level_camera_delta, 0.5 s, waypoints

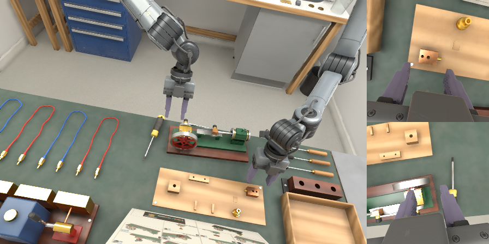R 48 580 476, -4 91 -42, -100 0 9, 42. L 353 686 304, -3 97 -26, -99 0 13, 58. Base. Camera 768, 10 79 60, 99 -13 0

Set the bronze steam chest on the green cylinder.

R500500500 L497551485500500500500 B500500500
